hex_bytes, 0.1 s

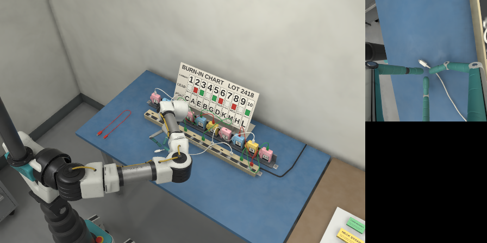R -170 1498 1122, -35 93 -8, 91 36 20, 16, tips 0 -14 168, 13 7 167, -13 7 167. Base. Camera 2300, -3 75 66, 100 4 0

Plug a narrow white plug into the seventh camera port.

800800800800800800E578007CA811800800800800800800800800800
